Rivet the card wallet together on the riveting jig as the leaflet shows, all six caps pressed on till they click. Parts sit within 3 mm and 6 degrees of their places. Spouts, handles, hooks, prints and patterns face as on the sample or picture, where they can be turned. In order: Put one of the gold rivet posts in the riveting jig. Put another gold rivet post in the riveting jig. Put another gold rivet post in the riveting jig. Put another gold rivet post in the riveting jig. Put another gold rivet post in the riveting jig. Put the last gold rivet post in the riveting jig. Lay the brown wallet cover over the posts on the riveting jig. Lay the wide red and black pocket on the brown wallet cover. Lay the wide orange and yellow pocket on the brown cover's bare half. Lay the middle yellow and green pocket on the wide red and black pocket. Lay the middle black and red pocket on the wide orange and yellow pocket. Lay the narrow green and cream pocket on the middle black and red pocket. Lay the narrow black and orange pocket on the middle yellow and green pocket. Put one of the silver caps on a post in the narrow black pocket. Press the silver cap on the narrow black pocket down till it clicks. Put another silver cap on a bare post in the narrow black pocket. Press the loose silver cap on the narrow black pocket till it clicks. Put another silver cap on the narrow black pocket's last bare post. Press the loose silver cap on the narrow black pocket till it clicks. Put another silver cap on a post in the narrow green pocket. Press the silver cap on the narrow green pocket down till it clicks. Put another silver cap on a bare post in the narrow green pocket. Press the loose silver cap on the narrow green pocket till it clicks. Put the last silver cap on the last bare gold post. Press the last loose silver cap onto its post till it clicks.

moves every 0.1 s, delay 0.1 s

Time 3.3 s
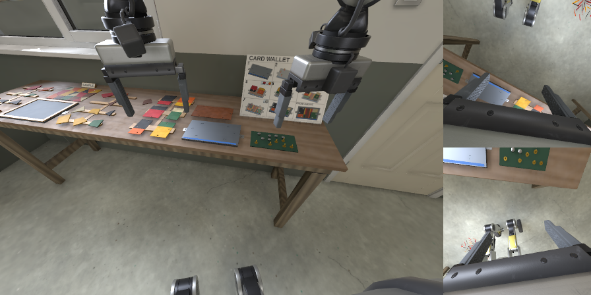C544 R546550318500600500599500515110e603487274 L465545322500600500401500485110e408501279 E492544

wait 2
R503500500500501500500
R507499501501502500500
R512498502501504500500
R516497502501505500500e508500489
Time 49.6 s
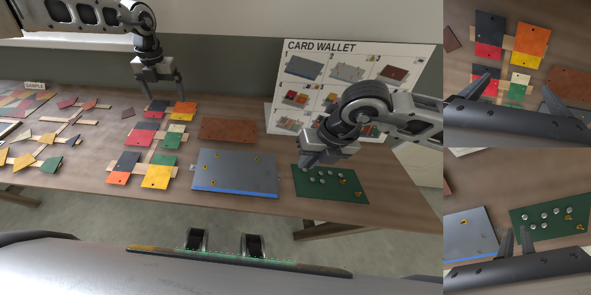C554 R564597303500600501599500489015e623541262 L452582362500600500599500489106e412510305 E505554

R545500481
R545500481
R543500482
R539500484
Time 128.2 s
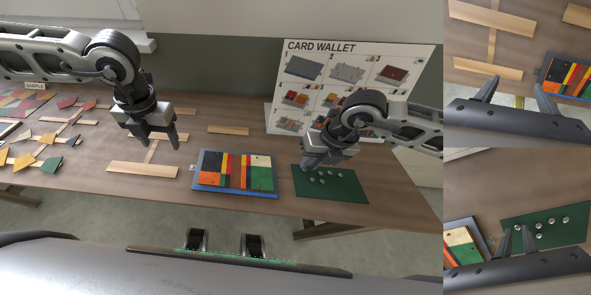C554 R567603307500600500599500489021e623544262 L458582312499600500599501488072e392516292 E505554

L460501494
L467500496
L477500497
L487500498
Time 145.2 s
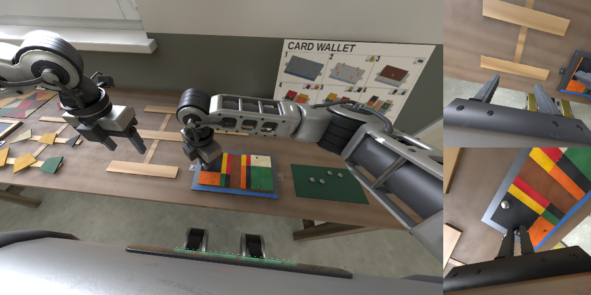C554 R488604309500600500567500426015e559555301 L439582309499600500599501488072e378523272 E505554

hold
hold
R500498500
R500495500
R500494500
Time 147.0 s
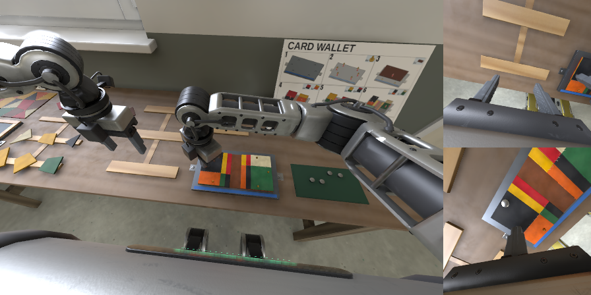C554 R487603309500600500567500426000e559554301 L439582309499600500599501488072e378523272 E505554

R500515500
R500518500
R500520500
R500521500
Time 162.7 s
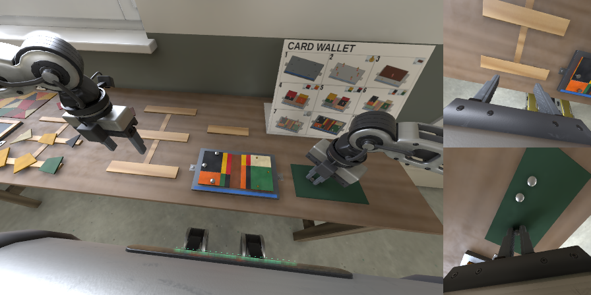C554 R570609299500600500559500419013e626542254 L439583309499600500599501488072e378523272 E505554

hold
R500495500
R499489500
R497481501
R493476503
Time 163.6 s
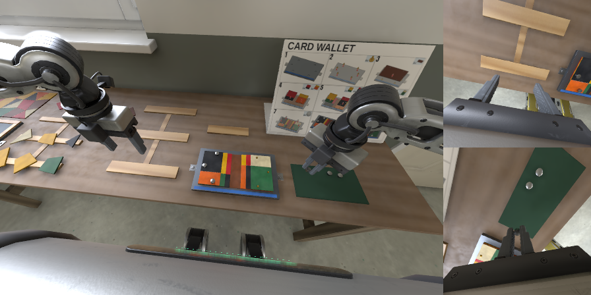C554 R562597303500600500559500419013e623541261 L439583309499600500599501488072e378523272 E505554

R454500521e467507546
R454500521
R457500519
R462501516
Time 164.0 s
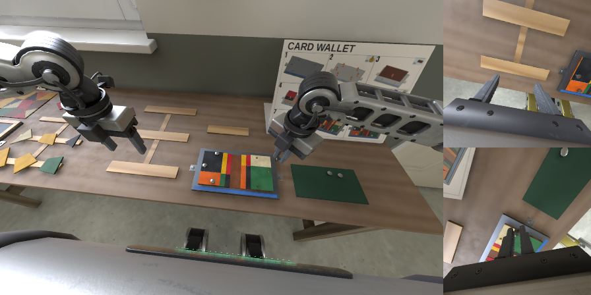C554 R542597312500600500559500419013e609545281 L439583309499600500599501488072e378523272 E505554

R472506513
R481511509
R490513504
R497511501500500500500
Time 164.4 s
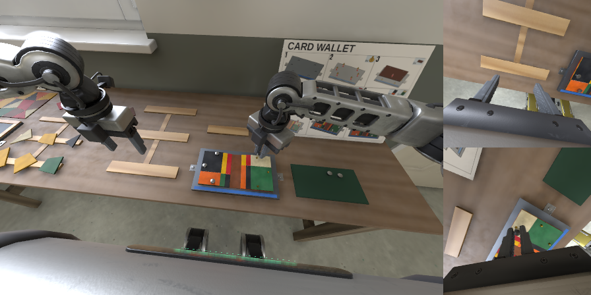C554 R530600317500600500559500419013e598548290 L439583309499600500599501488072e378523272 E505554

R500507500
hold
hold
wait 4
R501502500
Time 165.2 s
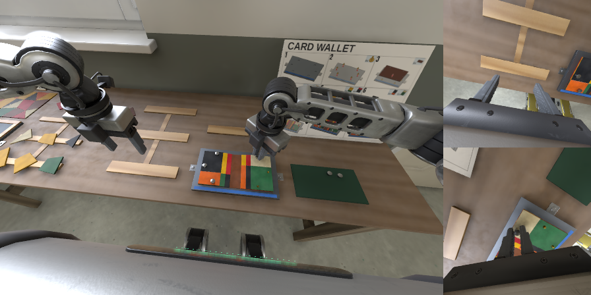C554 R530603317500600500559500419013e597549290 L439583309499600500599501488072e378523272 E505554

R501504500
R500504500
R500504500
hold
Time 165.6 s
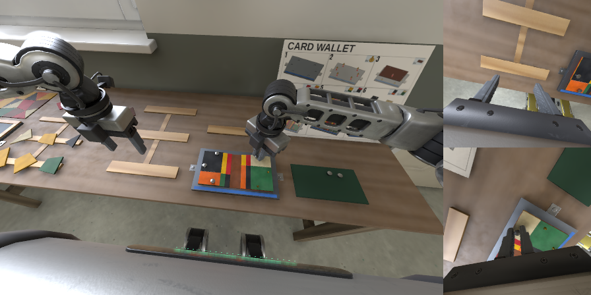C554 R530604317500600500558500419013e597550290 L439583309499600500599501488072e378523272 E505554

hold
hold
R500501500500500500510
R500501500500500500508
hold
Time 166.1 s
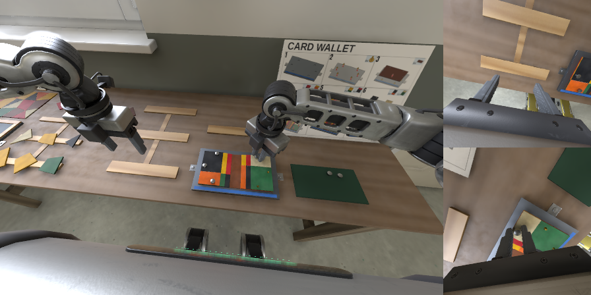C554 R530604317500600500559500419022e597550290 L439583309499600500599501488072e378523272 E505554

hold
R500498500
R500496500
R500494500
R500493500
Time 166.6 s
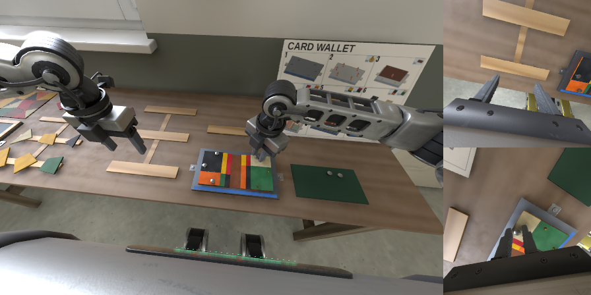C554 R530604317500600500559500419021e597550290 L439583309499600500599501488072e378523272 E505554

R500495500
hold
hold
R500500500500500500479
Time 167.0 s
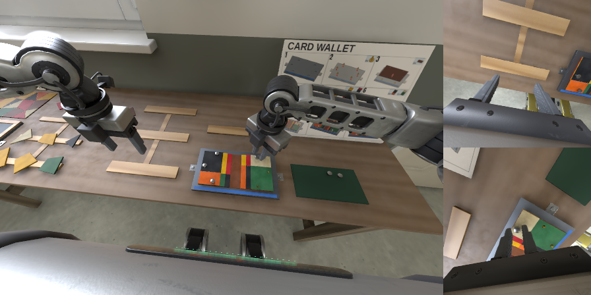C554 R530602317500600500559500419021e597549290 L439583309499600500599501488072e378523272 E505554

hold
hold
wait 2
R499502500
R498504499
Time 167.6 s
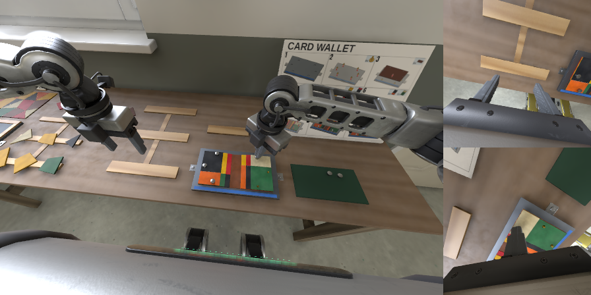C554 R530602317500600500559500419000e597549290 L439583309499600500599501488072e378523272 E505554

R498507499
R499509499
R500511499
R500516499
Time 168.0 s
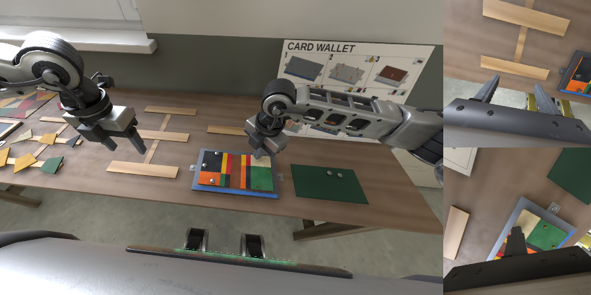C554 R527599313500600501559501419000e594546286 L436579305499600500599501488072e375519267 E505554

R501519499
R501520499
R501521499
hold
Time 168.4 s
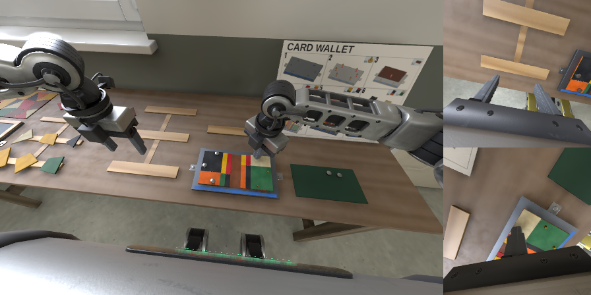C553 R527600313500600502559501419000e594546287 L436579305499600500599501488072e375519268 E505554

hold
R501515499
R501509499
R501497499
R502486499
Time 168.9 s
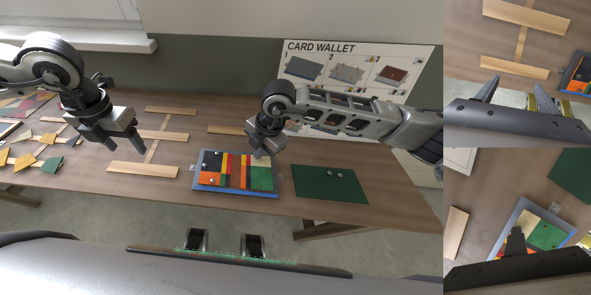C554 R530603317500600500559500419000e597550290 L439583309499600500599501488072e378523272 E505554

R508482498
R517487496500500500521
R529493494
R540498492
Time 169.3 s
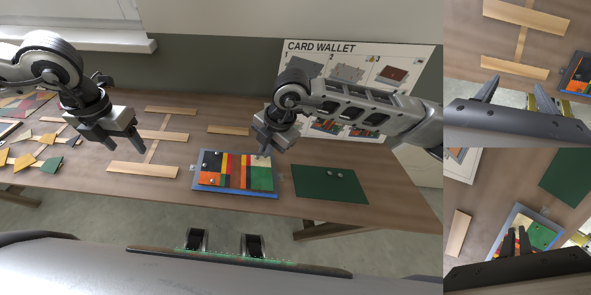C554 R535597315500600500559500419021e600547289 L439582309499600500599501488072e378523272 E505554

R548500489
R551500488
R552500489
R553501489
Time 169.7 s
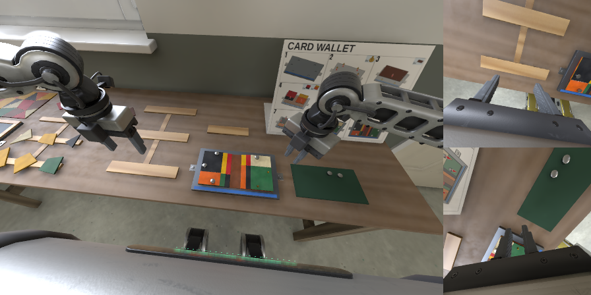C554 R556597311500600500559500419021e615544274 L439583309499600500599501488072e378523271 E505554

R553501488
R552500489
R549500490
R544502490
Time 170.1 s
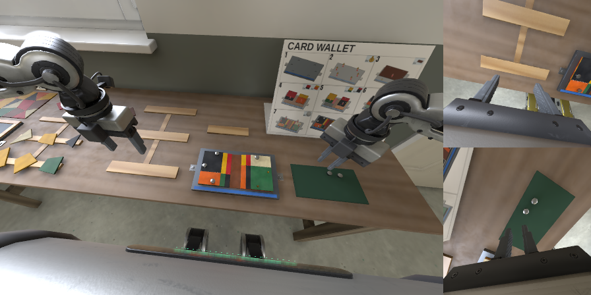C554 R580597306500600500559500419021e627539254 L439583309499600500599501488072e378523272 E505554

R534507492
R523511495
R512513498
R504512499
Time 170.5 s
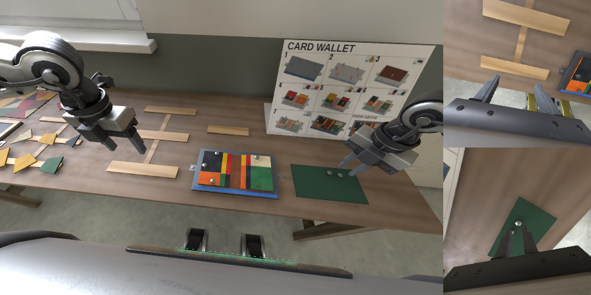C554 R593600303500600500559500419021e630536242 L439583309499600500599501488072e378523272 E505554

R500508500
hold
R500500500
hold
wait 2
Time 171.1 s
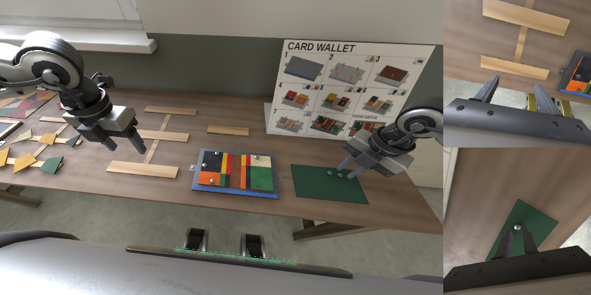C554 R593603303500600500559500419021e630536241 L439583309499600500599501488072e378523272 E505554

R500503500
R500506500
R501509500
R501511500
R500510500
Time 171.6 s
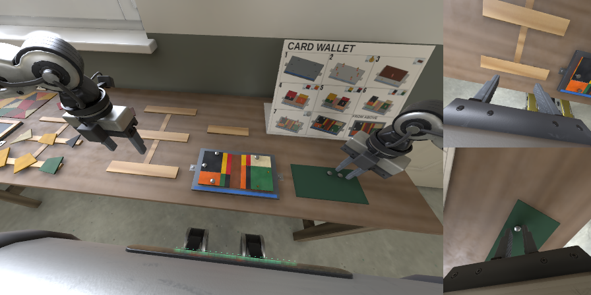C554 R594605303500600500559500419021e630537242 L439583309499600500599501488072e378523272 E505554

R500507500
hold
R500501500
R500500500500500500479
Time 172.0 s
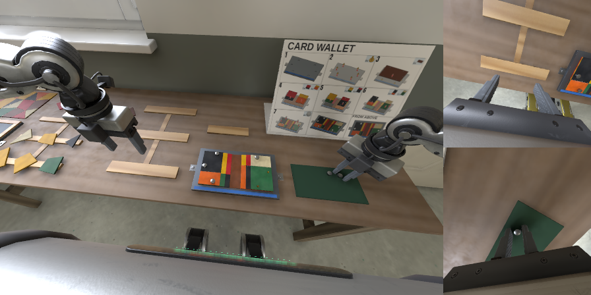C554 R594609303500600500559500419021e630537242 L439583309499600500599501488072e378523272 E505554

hold
hold
hold
hold
R500495500
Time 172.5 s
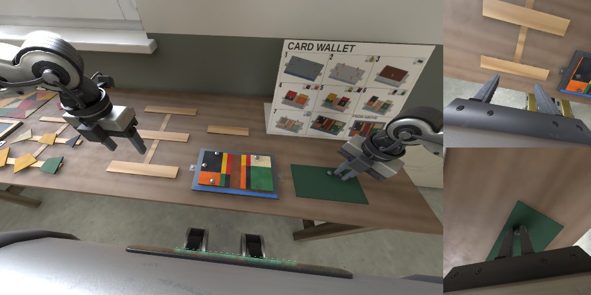C554 R594609303500600500559500419013e630537242 L439583309499600500599501488072e378523272 E505554

R499489500
R497481500
R492475500
R482478500
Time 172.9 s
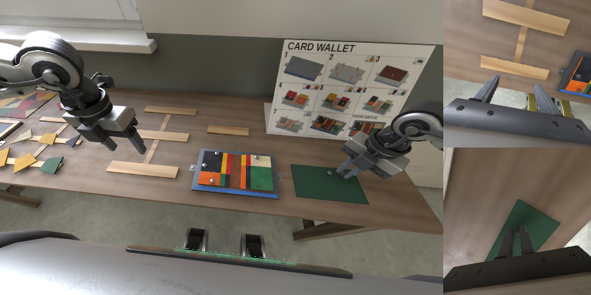C554 R593604303500600500559500419013e630536242 L439583309499600500599501488072e378523272 E505554

R472485501
R461493501e495504525
R453498501
R449500501
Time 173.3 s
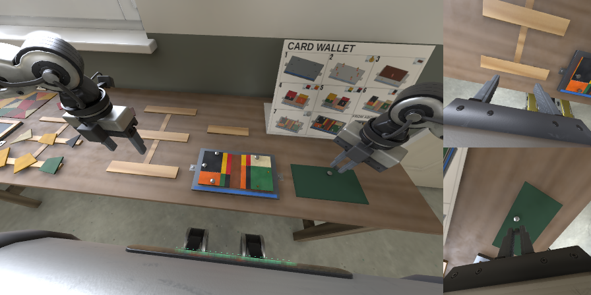C554 R579597303500600500559500419013e627538253 L439583309499600500599501488072e378523272 E505554

R448501501
R448500501
R449500501
R453500501
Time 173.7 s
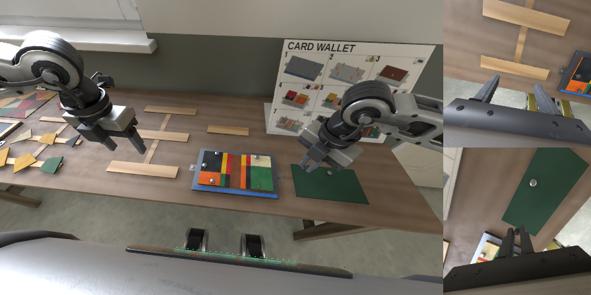C554 R558597303500600500559500419013e620543267 L439583309499600500599501488072e378523272 E505554

R458501501e472505534
R468506501e477505524
R478511501
R489513500
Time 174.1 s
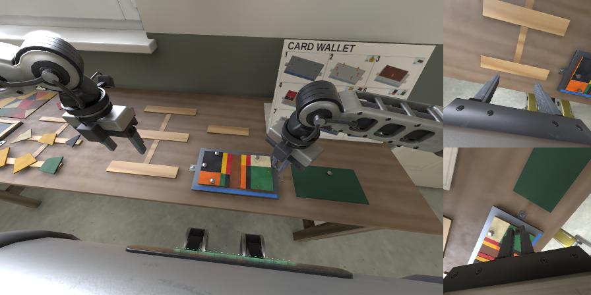C554 R540598304501600500559500419013e608546282 L439583309499600500599501488072e378523272 E505554

R496512500
R500507500
hold
hold
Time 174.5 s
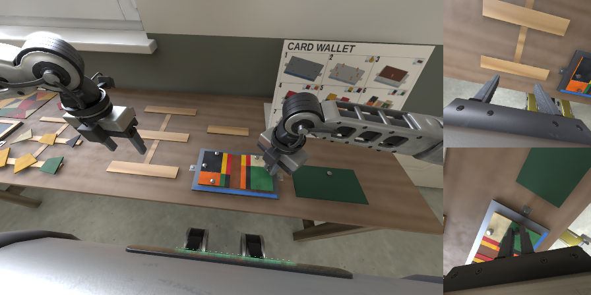C554 R534599299500600500559500419013e603545279 L436579305499600500599501488072e375519267 E505554

hold
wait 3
R500502500
R500504501
R500505501
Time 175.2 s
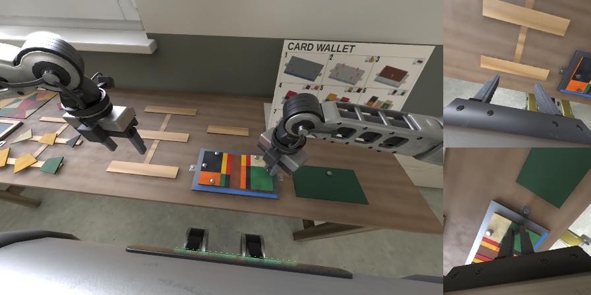C554 R535599299500600500559500419013e603545278 L436579305499600500599501488072e375519267 E505554

R500504500
hold
hold
R500501500
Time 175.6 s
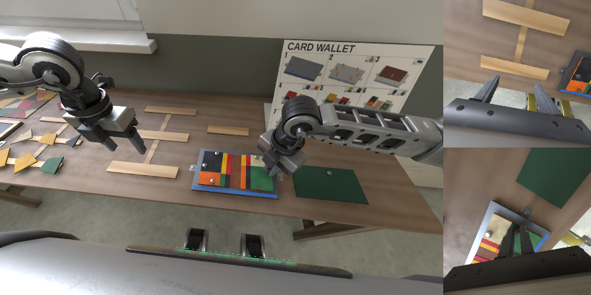C554 R534600300500600500559500419013e603546278 L436579305499600500599501488072e375519267 E505554

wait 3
R500501500500500500510
R500501500500500500508
hold
hold
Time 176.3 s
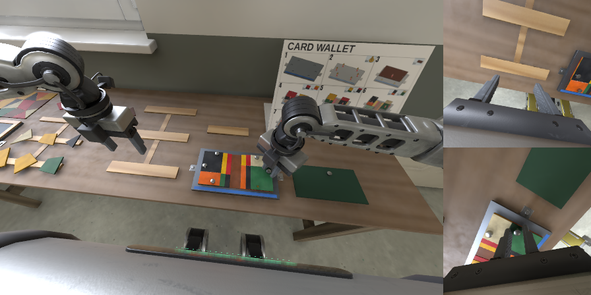C554 R534601300500600500559500419021e603546278 L436579305499600500599501488072e375519267 E505554

R500499500
R500496500
R500494500
R500493500
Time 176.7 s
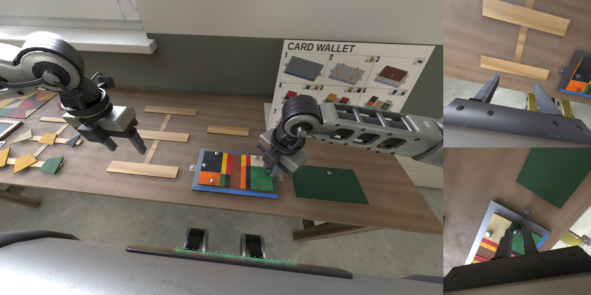C554 R534599300500600500559500419021e603546278 L436579305499600500599501488072e375519267 E505554

R500495500
R500498500
hold
R500500500500500500479
hold
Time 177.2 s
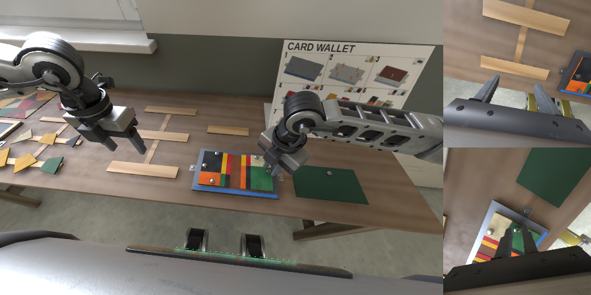C554 R535598300500600500559500419021e603545279 L436579305499600500599501488072e375519267 E505554

hold
hold
hold
R499503499
R498506498
